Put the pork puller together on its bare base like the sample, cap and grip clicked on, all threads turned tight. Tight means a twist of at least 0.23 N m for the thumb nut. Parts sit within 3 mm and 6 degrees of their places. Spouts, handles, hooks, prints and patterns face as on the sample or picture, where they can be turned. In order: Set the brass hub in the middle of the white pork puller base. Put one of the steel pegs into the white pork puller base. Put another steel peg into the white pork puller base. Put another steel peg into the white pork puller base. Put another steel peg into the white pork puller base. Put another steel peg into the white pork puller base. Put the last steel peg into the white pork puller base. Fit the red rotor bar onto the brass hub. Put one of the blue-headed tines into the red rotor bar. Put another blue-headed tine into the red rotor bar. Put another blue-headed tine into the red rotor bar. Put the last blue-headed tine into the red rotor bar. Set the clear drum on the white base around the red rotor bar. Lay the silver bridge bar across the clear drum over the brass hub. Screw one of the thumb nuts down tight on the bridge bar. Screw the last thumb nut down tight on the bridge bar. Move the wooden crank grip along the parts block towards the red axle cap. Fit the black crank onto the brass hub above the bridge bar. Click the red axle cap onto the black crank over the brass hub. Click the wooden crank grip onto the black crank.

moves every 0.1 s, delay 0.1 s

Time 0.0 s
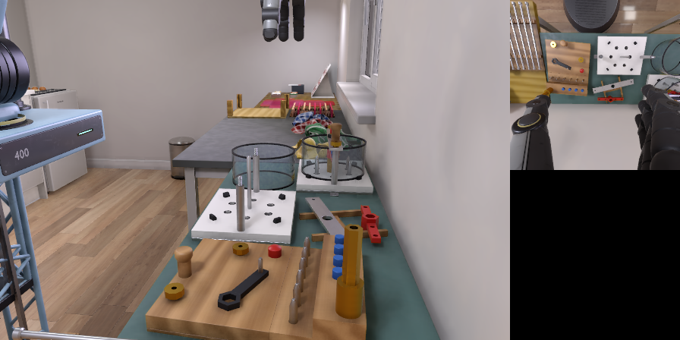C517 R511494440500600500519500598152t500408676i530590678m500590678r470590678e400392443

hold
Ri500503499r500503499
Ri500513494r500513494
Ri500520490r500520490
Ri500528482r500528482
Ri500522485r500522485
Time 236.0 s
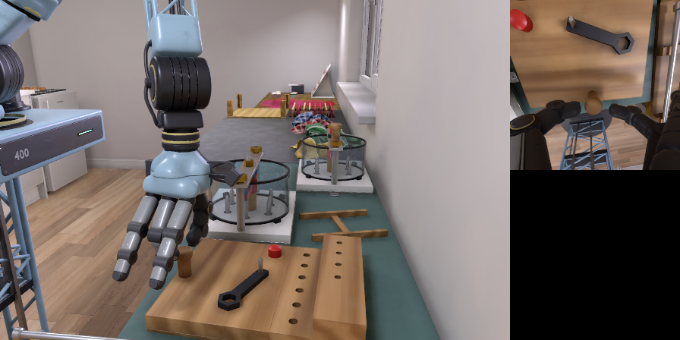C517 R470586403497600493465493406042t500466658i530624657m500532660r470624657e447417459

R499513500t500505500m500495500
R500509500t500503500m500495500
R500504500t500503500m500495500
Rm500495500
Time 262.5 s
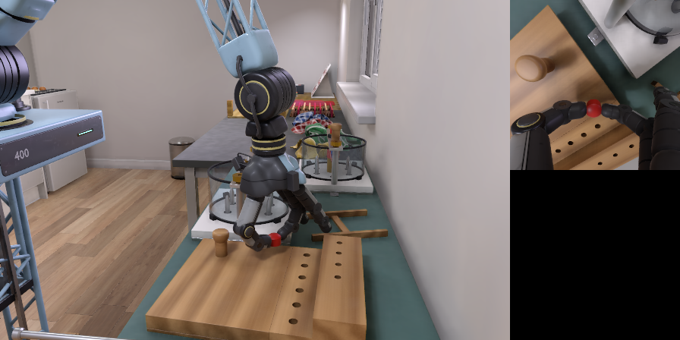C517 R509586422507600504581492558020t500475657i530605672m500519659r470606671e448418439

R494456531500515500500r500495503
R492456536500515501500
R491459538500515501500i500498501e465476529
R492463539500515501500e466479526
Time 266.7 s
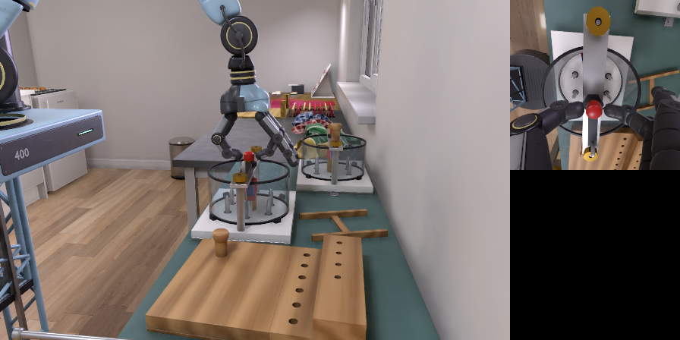C517 R497565481507600499599493486034t500469657i530609669m500527659r470609669e422404479

R500486500t500506501i500514489m500499501r500513490
R500484500t500508500m500496500
R500486500t500506500
R500492500t500504500m500495500
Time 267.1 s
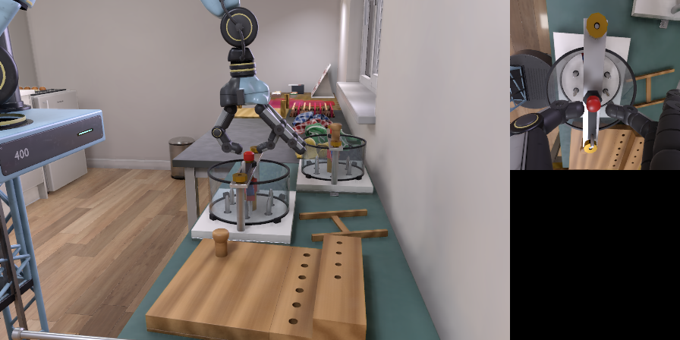C517 R497560481507600499599493485028t500474658i530623659m500525660r470623659e418402478

R500498500t500502500m500495500
R500501500t500502500m500495500
R500502500t500503500m500495500
Rt500503500m500495500
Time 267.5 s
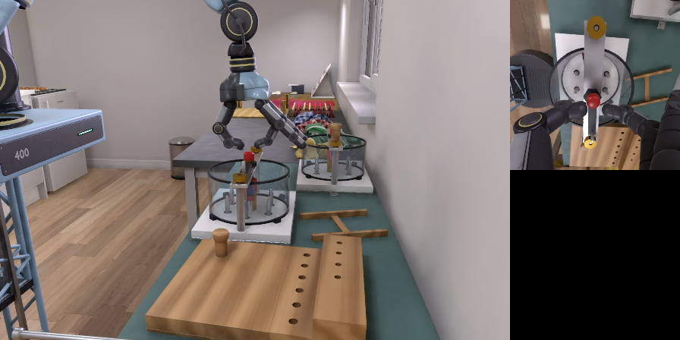C517 R497559481507600499599493486020t500476658i530623658m500520660r470624658e418402477

R500501500t500504500m500495501
R500501500t500504499m500495500
R500501500t500504499m500496500
R500501500t500504500
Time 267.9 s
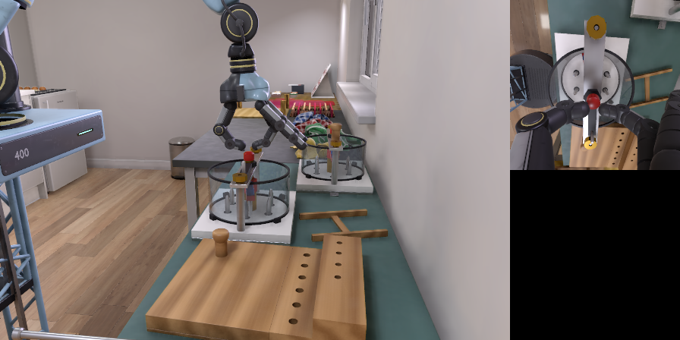C517 R497559481507600499599493486011t500480658i530623658m500514660r470624658e418402478

R500502500t500504500
R500503500t500500499m500498499
R500504500t500502498i500499501m500494497r500499501
R499506500t500502500i500501499m500500501r500501499
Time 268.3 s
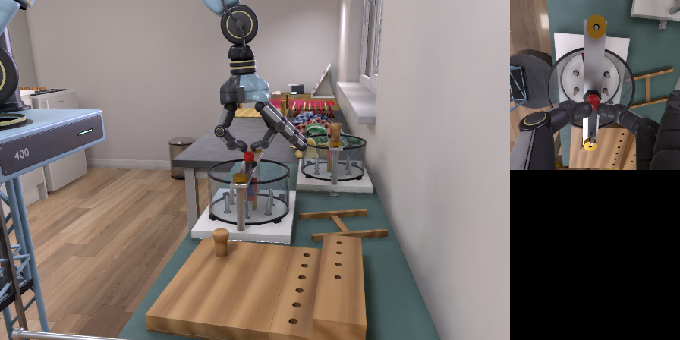C517 R498560481507600499599493486005t500483658i530623658m500512660r470624658e419402478

R499508499t500502500i500500499m500498499r500500499
R500510499t500503500i500497503m500496498r500496503
R500512499t500499503i500503497m500504502r500503497
R500513499t500496504i500504496m500504503r500505496
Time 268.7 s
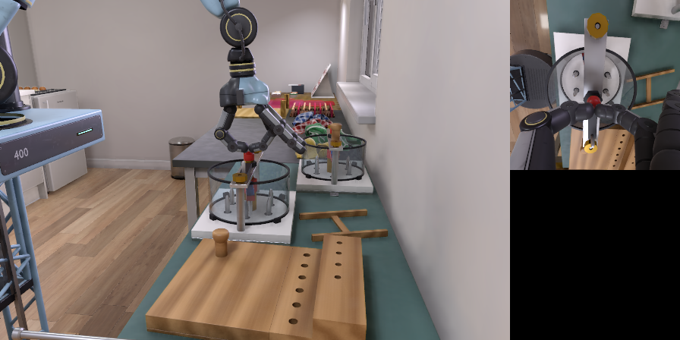C517 R497562481507600499599493486000t500487654i530620661m500508656r470618663e420403478

R500514499t500498504i500503497m500501503r500506495
Rt500499503i500495504m500497501r500499500
Rt500502502i500493506m500493499r500493505
Rt500504501i500492506m500490498r500492506
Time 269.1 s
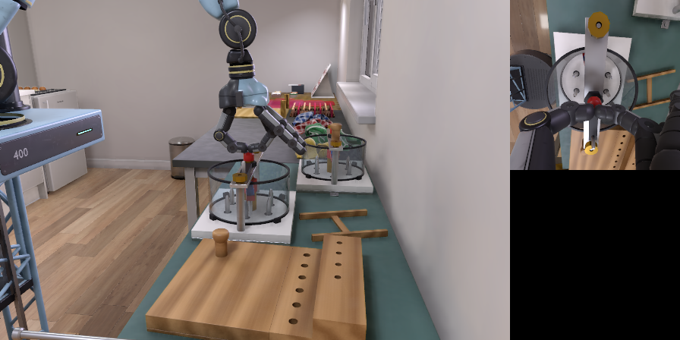C517 R497562481507600500599493486000t500487653i530621660m500508655r470621660e420403478

Ri500492506r500492506
R501512499i500492506r500492505
R501513499i500492505m500493499r500492505
Rt500503502i500492505r500492505
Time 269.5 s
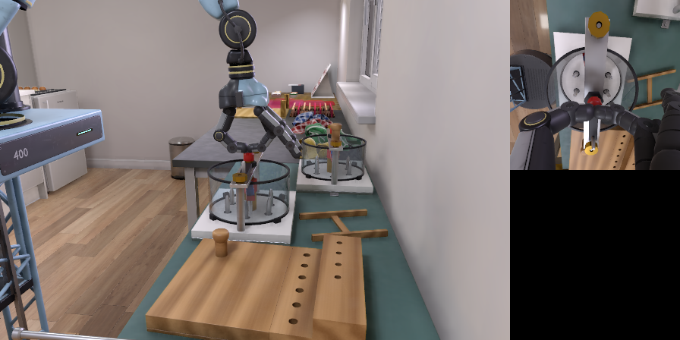C517 R497562481507600500599493486000t500487652i530612667m500507654r470611667e420403478

Ri500492505r500492505
Ri500492505m500494500r500492505
Ri500492505r500492504
Ri500493503r500492504
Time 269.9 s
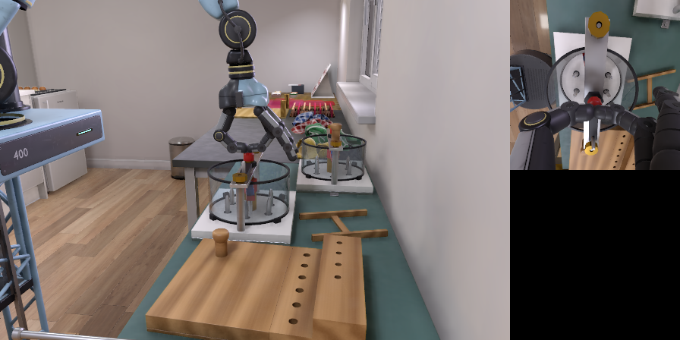C517 R497562481507600500599493486000t500487652i530603673m500507654r470602673e420403478

Rt500502502i500496502
R502509499t500500503i500505497m500498501r500504498
R502504499t500496505i500517490m500505504r500517490
R502499499t500493506i500521486m500510506r500522487
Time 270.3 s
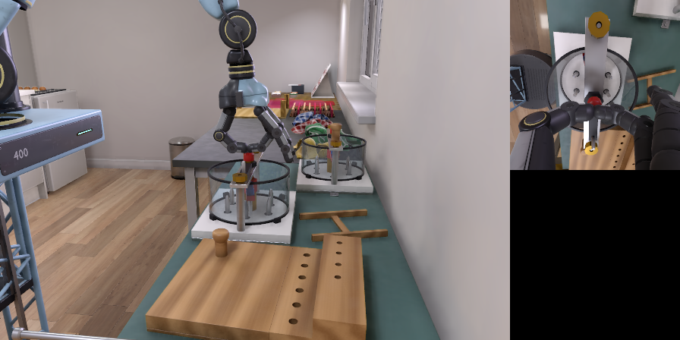C517 R497562481507600499599493486000t500487652i530600674m500506654r470599674e420403478

R502494499i500519486m500512506r500522485e495498504
R500494500t500493505i500514490m500510504e495498504
R499496501m500504501r500508493e497498501
R500498499t500499501i500504497e498498499
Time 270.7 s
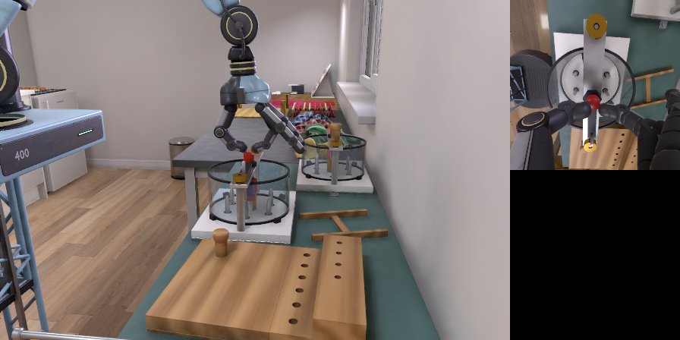C517 R497560481507600499599493486014t500481658i530622659m500518660r470622659e418402479

R501498499
R500496500t500497499m500503499
R500495500500500499500t500493500m500507500
R500496501499500498500t500490500m500510500
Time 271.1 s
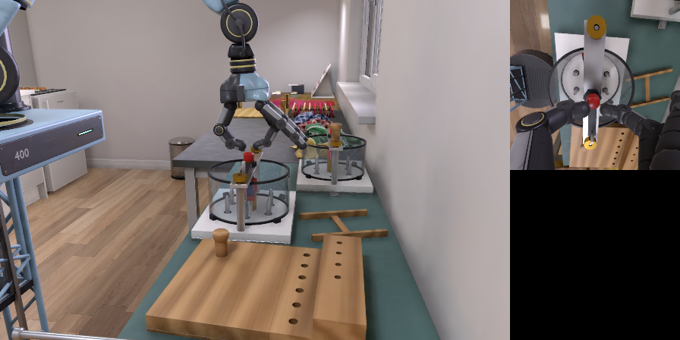C517 R497559481507600499599493486017t500479658i530625657m500519660r470625657e417401478

R501496502499500497500t500488500m500512500
R501497503500500497500t500488501m500512501
R501497503500500496500t500487506m500512506
R503497505499500495500t500487512m500511512
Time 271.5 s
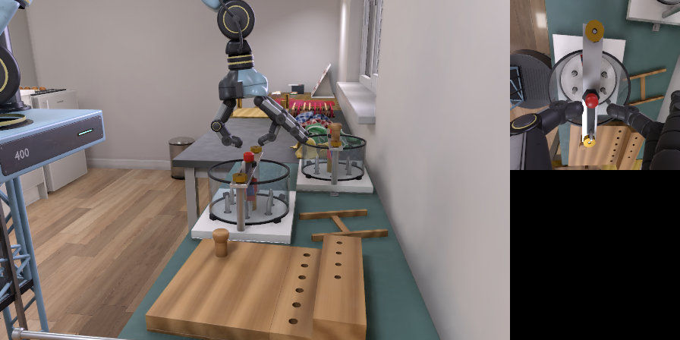C517 R498557482511599499598489485042t500467659i530625657m500532661r470625657e414400479

R503497507499500494500t500487516m500512516
R504498508499500494500t500488513m500509511
R504498508499500494500t500488507m500511506
R504499508499500494500t500489502m500510502
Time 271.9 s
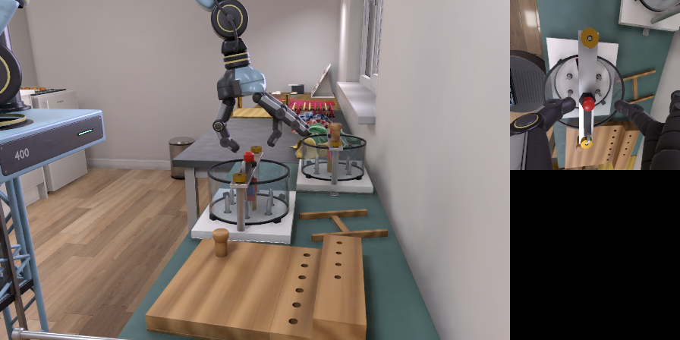C517 R500556485519598497597480486073t500451675i530625657m500547677r470625657e411400481

R504500509499500493500t500489500m500512501
R504500508499500494500t500489500m500512501
R504500508499500495500t500489499m500512500
R504501507500500495500t500488500m500512500
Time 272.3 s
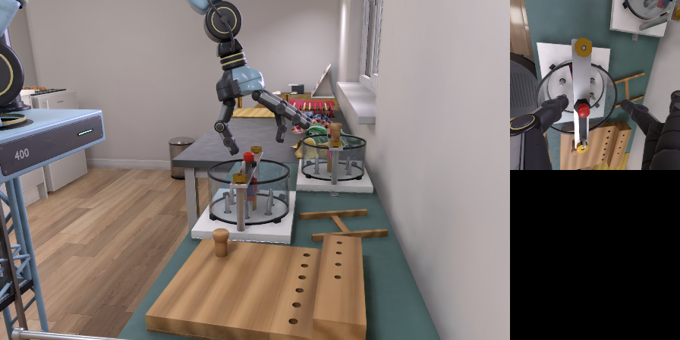C517 R502555488528596496595471486100t500437676i530625657m500561678r470625657e408400485

R503502506500500495500t500490500m500509500
R502502504499500496500
R502502504499500497500
R502503504500500497500
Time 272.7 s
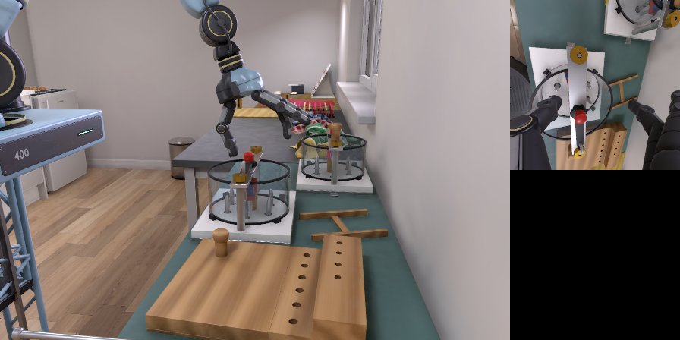C517 R503556491534594495593465486120t500427676i530625657m500571678r470625657e407401489

R502503503500500497500
R501502502
R500502501
hold
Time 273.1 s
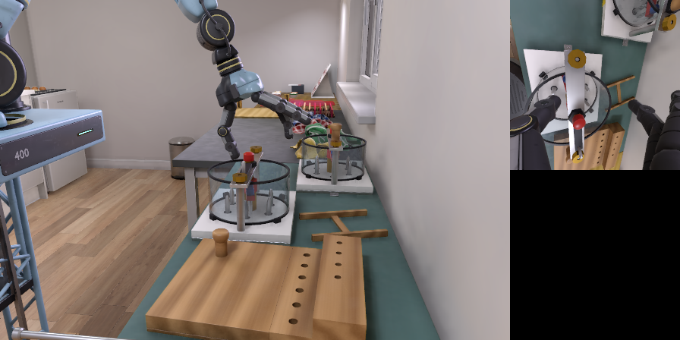C517 R504557492537593495592462486121t500426676i530625657m500571678r470625657e407402491

R500501500
hold
hold
R500500499
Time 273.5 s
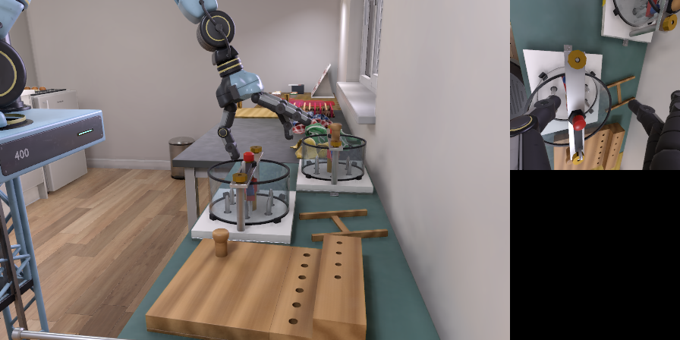C517 R504558492537593495592462486121t500426676i530625657m500571678r470625657e408402491

hold
hold
hold
R500506500
R501513499
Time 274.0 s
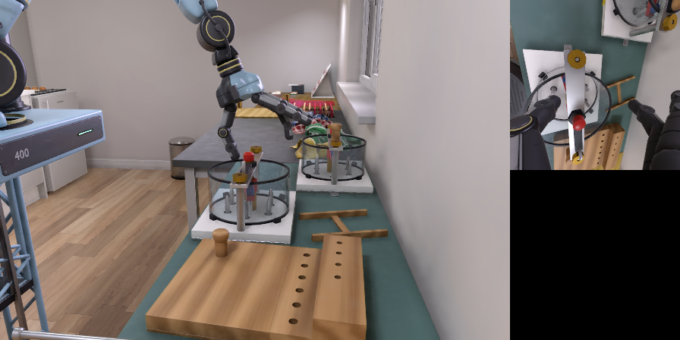C517 R504558492537593495592462486121t500426676i530625657m500571678r470625657e408402491

R502519499
R502521499
R502520500499499500500
R503517499
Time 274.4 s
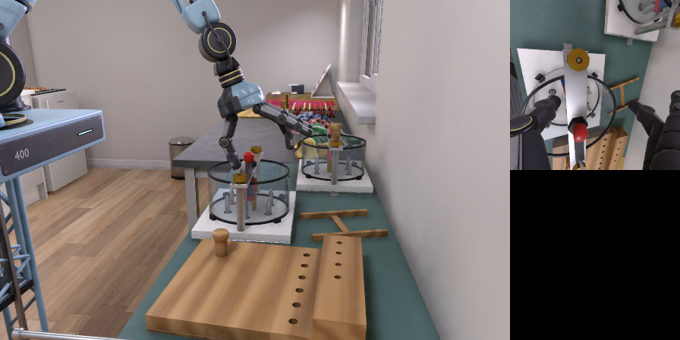C517 R505566492537593494592463486121t500426676i530625657m500571678r470625657e416406494

R502513500
R502509499
R501507499
R500506500
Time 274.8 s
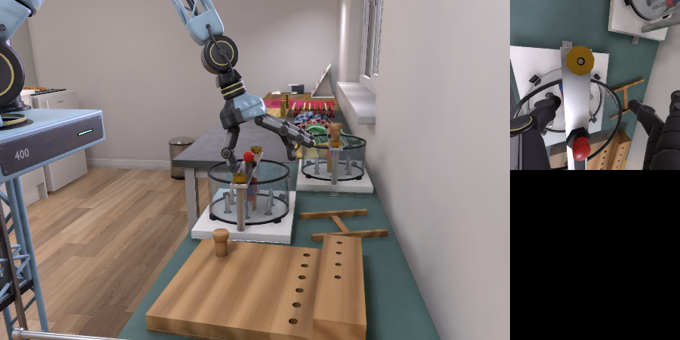C517 R506572491537593494592462487121t500426676i530625657m500571678r470625657e420409495

R501503500
R502500499
R502499499
hold
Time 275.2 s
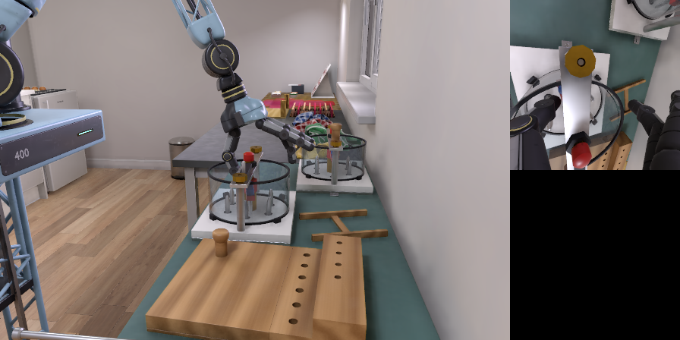C517 R506573491537593494592462487121t500426676i530625657m500571678r470625657e421409495

R502500500
hold
R502500500
hold
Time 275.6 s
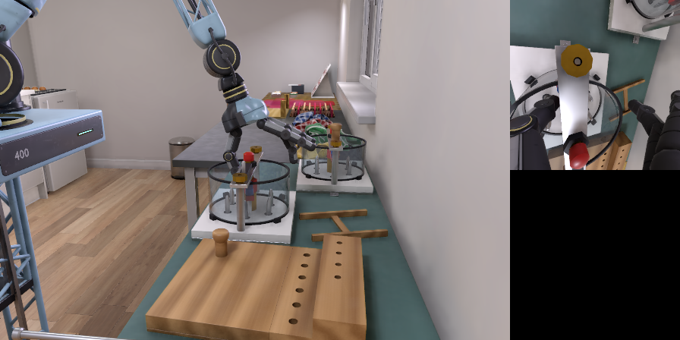C517 R507573491537593494592462487121t500426676i530625657m500571678r470625657e421410495

R501500500
R502500499
hold
R501500500
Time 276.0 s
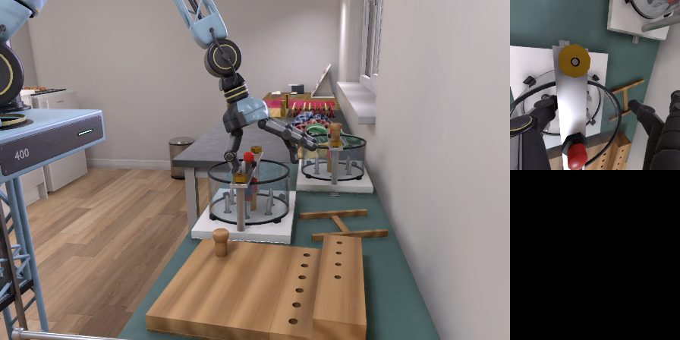C517 R508573491537593494592462487121t500426676i530625657m500571678r470625657e422410495

R501500500
R502500500
R502500499
hold
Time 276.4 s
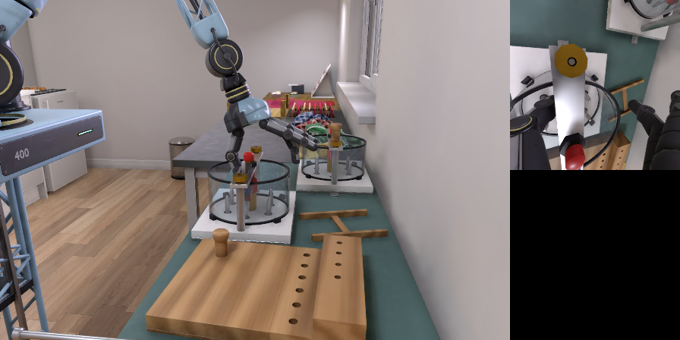C517 R509573491537593494592462487121t500426676i530625657m500571678r470625657e422410495

hold
hold
R501500500
hold
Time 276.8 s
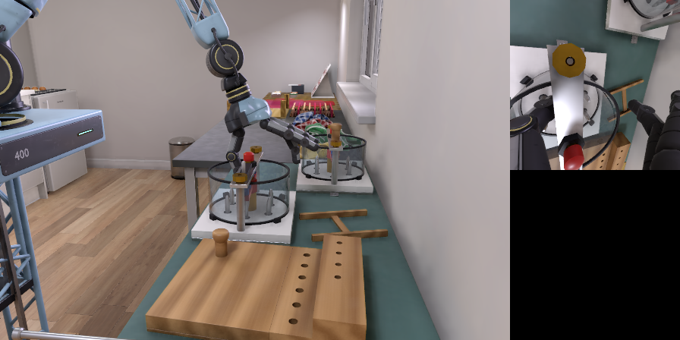C517 R509573491537593494592462487121t500426676i530625657m500571678r470625657e422410495

hold
R501499499
hold
hold
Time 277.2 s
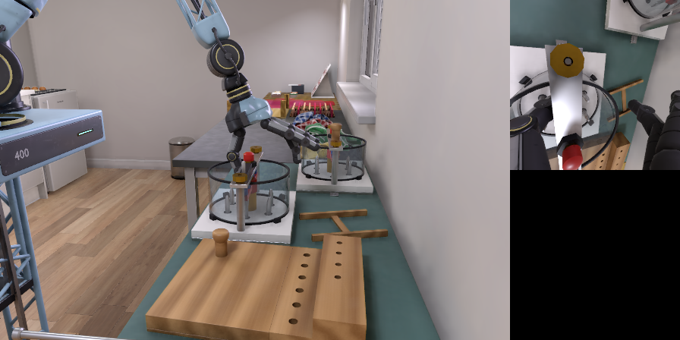C517 R509573491537593494592462487122t500426676i530625657m500571678r470625657e422410495

R498498500501501500500
R496495501
R495492501
R495490501
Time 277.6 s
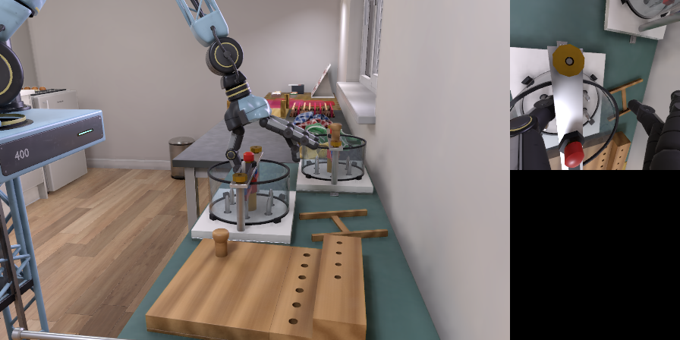C517 R508571491537593495592462486121t500426676i530625657m500571678r470625657e420409494

R494485500
R494480500
R495477501
R497478500
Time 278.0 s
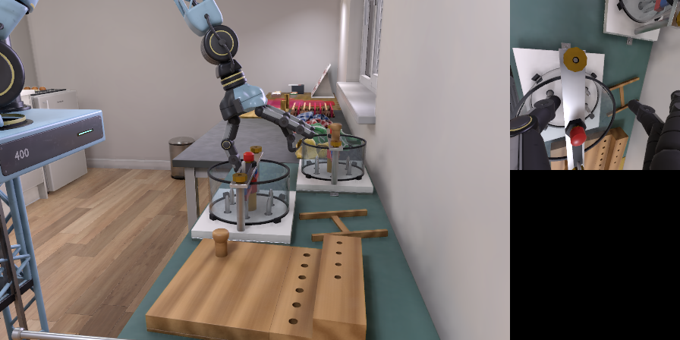C517 R505563492537593495592462486121t500426676i530625657m500571678r470625657e413404492

R499483500500500500500
R500488500
R500494500
hold
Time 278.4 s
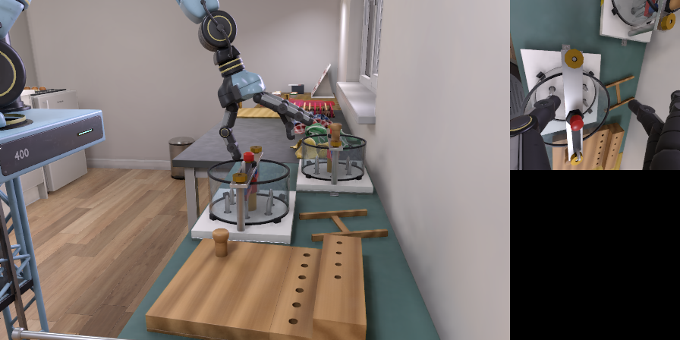C517 R505557492537593495592462486121t500426676i530625657m500571678r470625657e408402490

hold
hold
R500497500t500506500m500498500
R499494498t500509500m500494500
R497493491500500502500t500512500m500491500
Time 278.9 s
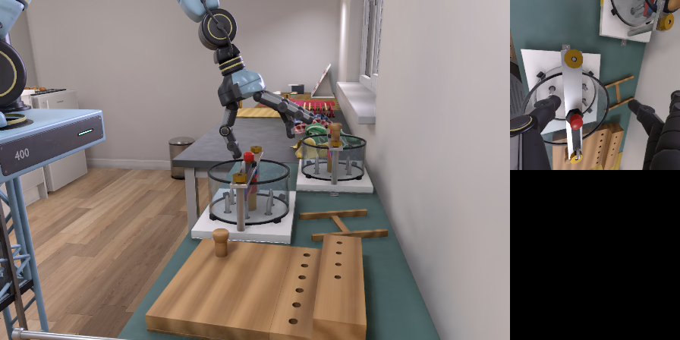C517 R505556491537593495592462486116t500430676i530625657m500569678r470625657e407401490

R495494482501500504500t500509500m500489500
R493497472501501505500t500506500m500489500
R491501464501501505500t500505500m500489500
R488504460501501506500t500505500m500489500e506496479
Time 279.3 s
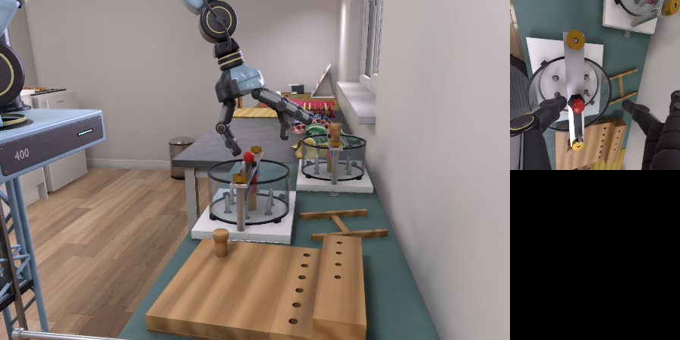C517 R502555480531595496594468485095t500438676i530625657m500556678r470625657e408398480

R488506456501501506500t500507499m500488497e507498483
R488508457501500506500t500508499m500488492
R488510456500500506500t500508500m500488488
R488511455500501505500t500508500m500490485
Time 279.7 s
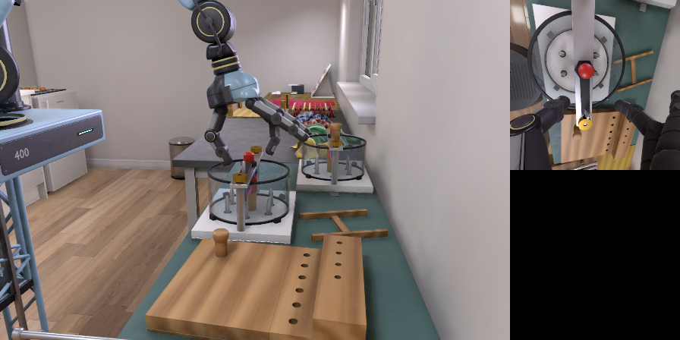C517 R496558461523597497596477484072t500446676i530625657m500541671r470625657e412398471

R488512457501501505500t500509495m500496493
R488514457501501505500t500511489m500497493
R488516456501501505500t500512485m500497497
R488517457500500505500t500511486
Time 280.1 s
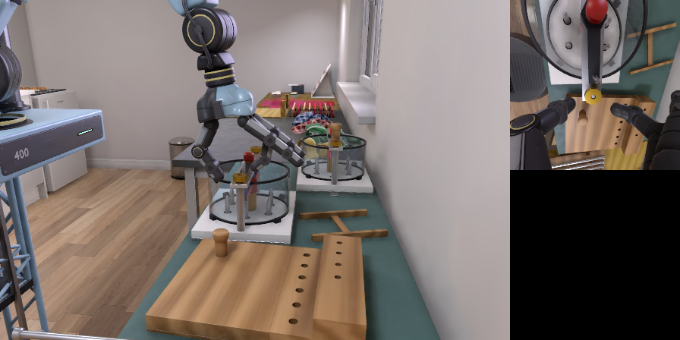C517 R491565442516599498597484483052t500458667i530625657m500534661r470625657e419399460

R488519458500500505500t500508497i500498501m500495498r500498502
R490520463501501505500t500495504i500501500m500499500r500500501
R491520469501501504500t500497501
R493519477500500503500t500500496
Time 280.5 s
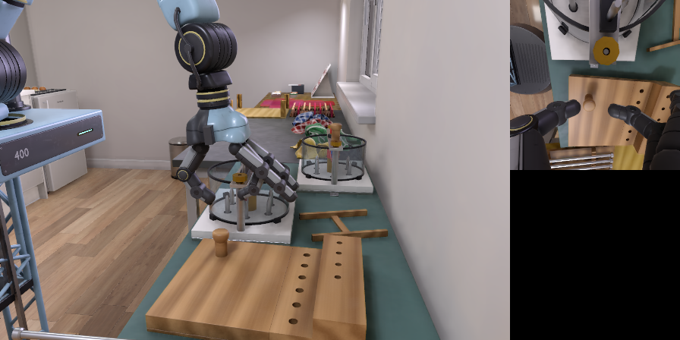C517 R486573426509600499598491482047t500461664i530624657m500532660r470625657e428403449

R495517485t500504494
R498513492t500505499i500497503m500492497r500499501
R499509496t500498502i500499501m500501500r500500499
R500505499t500500499r500501498
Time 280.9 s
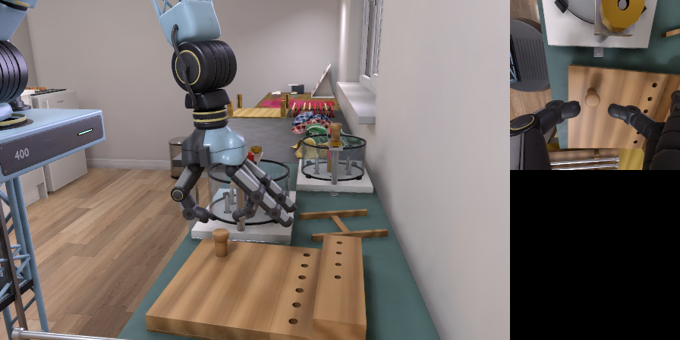C517 R485579421507600499598493482040t500465659i530624658m500528659r470623659e434407445

R500502500i500501499r500502498
Rt500501498r500505496
hold
hold
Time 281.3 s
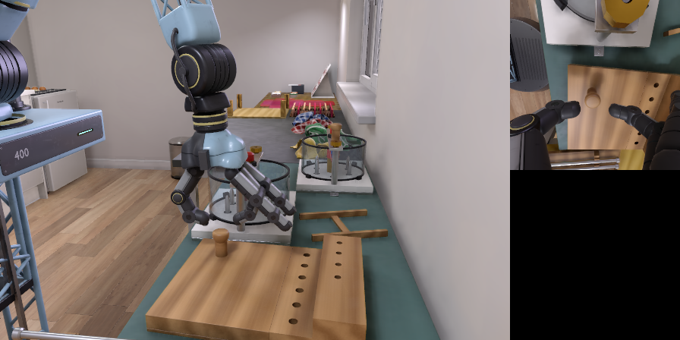C517 R485580421507600499598493482044t500465658i530624657m500533660r470624658e434407445

R500504500r500501499
R500509500
R500514499
R499517499500501501500t500504500m500498500
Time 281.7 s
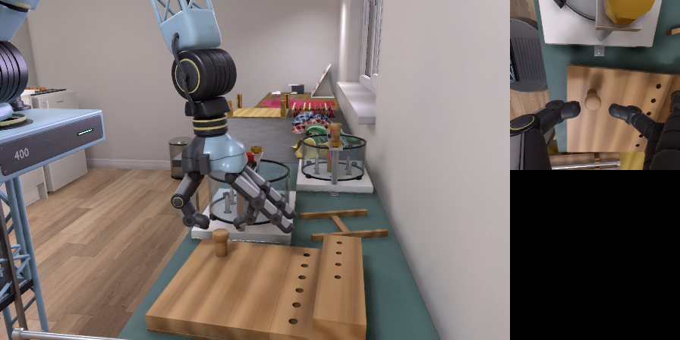C517 R485583421507600499598493482044t500465658i530625657m500533660r470625657e437409443

R499518499t500507500m500495500
R500517500
R500514500t500505500m500495500
R500509500t500503500m500495500
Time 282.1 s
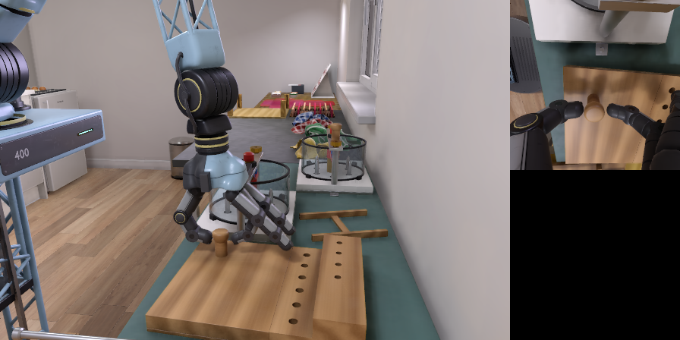C517 R484591421506600499598494482034t500471658i530625657m500528660r470625657e443414441

R500504500t500503500m500495500
R500501500m500495500
Rt500503500m500495500
Rt500503500m500495500
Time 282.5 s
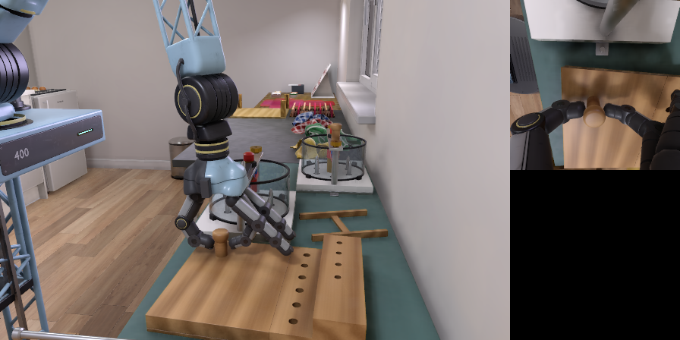C517 R484592421506600499598494482025t500473658i530625657m500522660r470625657e444414440

Rt500504500m500495500
Rm500495500
Rt500499499m500499500
Rt500503497i500497503m500493496r500497502
